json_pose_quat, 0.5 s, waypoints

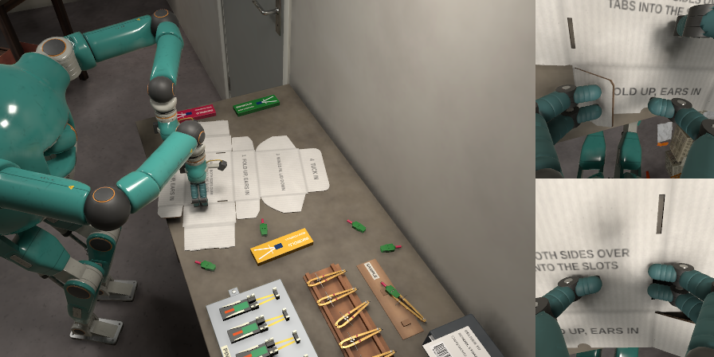R 521 -7 -2, 0 2 -100, 20 -98 -2, 46, tips 0 -32 129, 12 31 130, -12 31 130. L 425 90 37, 3 -13 -99, 20 -97 13, 47, tips 0 33 129, 12 -31 131, -12 -32 131. Base. Camera 805 -866 986, -7 69 -72, 100 9 -1
{"right": {"position": [0.521, -0.007, -0.002], "rotation": [0.010, -0.995, -0.099, -0.003], "gripper": 0.046, "thumb": [0.000, -0.032, 0.129], "index": [0.012, 0.031, 0.130], "middle": [-0.012, 0.031, 0.130]}, "left": {"position": [0.425, 0.090, 0.037], "rotation": [0.067, 0.992, 0.103, 0.009], "gripper": 0.047, "thumb": [0.000, 0.033, 0.129], "index": [0.012, -0.031, 0.131], "middle": [-0.012, -0.032, 0.131]}, "base": [0.000, 0.000, 0.000]}

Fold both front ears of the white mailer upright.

{"right": {"position": [0.521, -0.007, -0.014], "rotation": [0.027, -0.995, -0.099, 0.002], "gripper": 0.050, "index": [0.012, 0.034, 0.133], "middle": [-0.012, 0.033, 0.134]}, "left": {"position": [0.435, 0.076, 0.028], "rotation": [0.067, 0.992, 0.107, 0.013], "gripper": 0.046, "thumb": [0.000, 0.033, 0.130], "index": [0.012, -0.031, 0.130], "middle": [-0.012, -0.031, 0.130]}}
